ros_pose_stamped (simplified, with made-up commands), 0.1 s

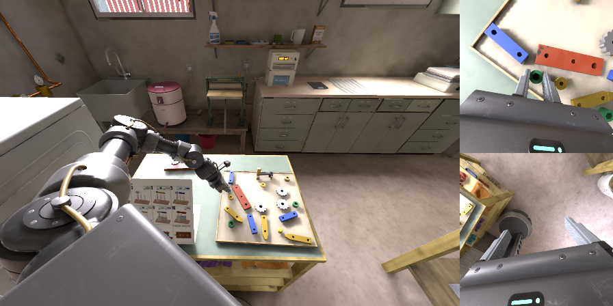R 450 -469 1165, 0 0 -100, 0 -100 0, 110. L 519 346 830, 39 -25 -88, -53 -85 0, 25. Base. Head 35 41. Camera 119 48 1510, 61 43 -66, 57 -82 0
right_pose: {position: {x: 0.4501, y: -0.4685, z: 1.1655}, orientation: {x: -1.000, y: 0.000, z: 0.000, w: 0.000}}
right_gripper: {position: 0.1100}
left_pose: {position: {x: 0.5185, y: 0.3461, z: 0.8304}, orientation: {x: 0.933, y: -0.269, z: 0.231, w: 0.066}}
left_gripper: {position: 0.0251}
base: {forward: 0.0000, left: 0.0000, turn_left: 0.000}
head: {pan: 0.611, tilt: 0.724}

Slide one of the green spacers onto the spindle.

left_pose: {position: {x: 0.5180, y: 0.3470, z: 0.8392}, orientation: {x: 0.933, y: -0.268, z: 0.231, w: 0.066}}
left_gripper: {position: 0.0003}
